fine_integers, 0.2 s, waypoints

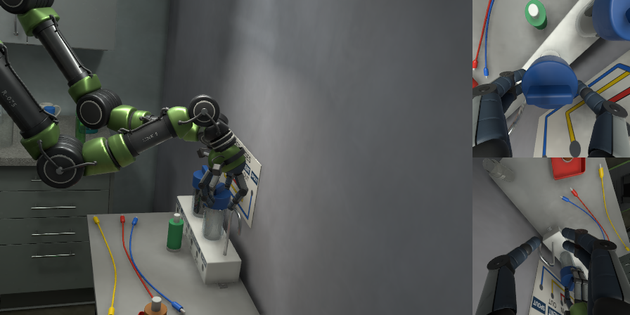R 663 -172 316, 0 0 -100, -96 28 0, 34, tips 0 -26 146, 12 24 146, -12 25 147. L 676 71 217, 0 1 -100, 61 79 0, 71, tips 0 43 145, 12 -45 146, -12 -45 146. Base. Camera 540 -1306 881, 12 92 -36, 99 -7 13
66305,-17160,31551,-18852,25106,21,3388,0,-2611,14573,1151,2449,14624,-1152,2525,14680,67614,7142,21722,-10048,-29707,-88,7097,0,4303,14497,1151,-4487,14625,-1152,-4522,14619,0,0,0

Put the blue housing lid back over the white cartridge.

66301,-17154,31557,-18849,25107,27,3436,0,-2603,14577,1152,2460,14618,-1152,2608,14667,67607,7094,21545,-11602,-29174,31,5629,0,847,13615,1151,-1718,14146,-1152,-1661,14143,-1,1,2
